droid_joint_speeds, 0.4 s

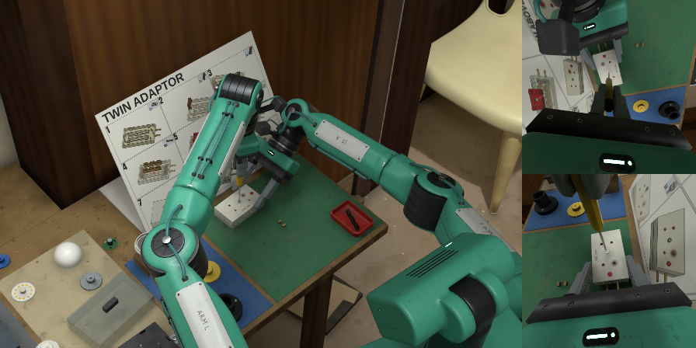R joints 76 8 -72 29 -59 87 -94, 758 -22 30, -27 74 -62, 94 35 0, 57. L joints 91 3 -78 48 82 -99 -51, 747 4 143, 0 0 -100, -99 10 0, 13. Torso joints 530. Camera -382 518 1493, 60 -30 -74, -43 -90 2

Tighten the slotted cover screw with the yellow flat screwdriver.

[0.00, 0.00, 0.00, 0.01, 0.00, 0.00, 0.01, 0.57, -0.01, -0.01, 0.06, -0.02, -0.05, -0.03, 2.00, 1.00, -0.003]
